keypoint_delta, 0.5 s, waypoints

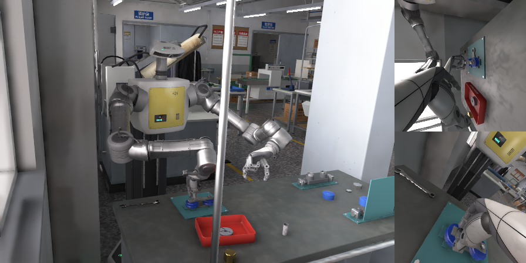R 5 628 1262, -1 100 0, -32 0 95, 3, tips 17 37 123, 19 65 124, 7 47 80, -11 43 71. L 272 525 1270, -11 64 -76, 99 4 -10, 43, tips 12 -10 134, 16 -91 135, 7 -47 80, -11 -43 71. Camera 678, 1 25 97, 100 -4 0

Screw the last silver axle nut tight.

R500500502496500501506500495t501509498i502492498m500500497r500500498 L499500500505500499496499500t500501500i500499500m500500500r500500500
